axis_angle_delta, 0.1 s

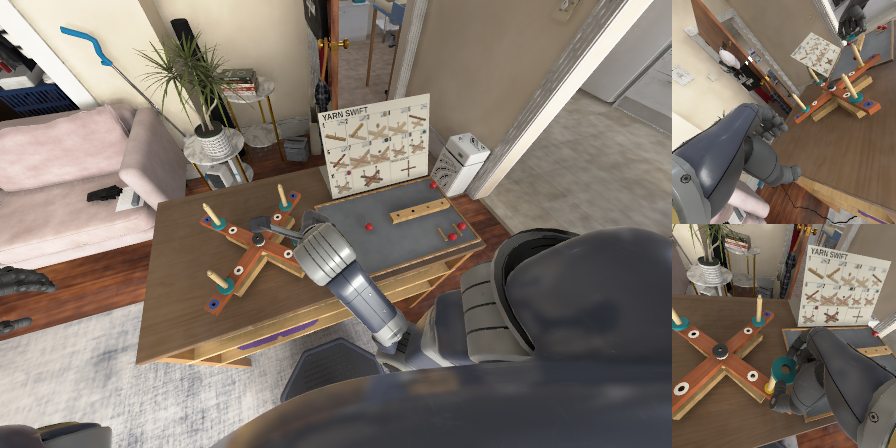R 383 -27 198, 19 34 -92, 86 -50 -1, 21, tips 16 22 106, 17 71 108, 6 44 66, -10 41 59, -22 41 53. L 382 473 244, 26 -31 -91, -58 70 -41, 56, tips 15 -11 125, 21 -82 126, 4 -82 125, -13 -83 122, -27 -84 109. Base. Head -19 56. Camera 99 -21 670, 53 -18 -83, -32 -95 0

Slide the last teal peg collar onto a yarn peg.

right position: 0.6 0.8 -0.9; rotation: -0.91 0.35 -0.22 0.4; gripper: 0.6; thumb: 0.0 0.2 -0.1; index: 0.1 -0.4 -0.2; middle: 0.0 0.0 0.0; ring: 0.0 0.0 0.0; little: 0.0 0.1 -0.1
left position: 0.0 0.0 0.0; thumb: 0.0 0.0 0.0; index: 0.0 0.0 0.0; ring: 0.0 0.0 0.0; little: 0.0 0.0 0.0
base: 0.0 0.0 0.0
head: 0.1 -0.1
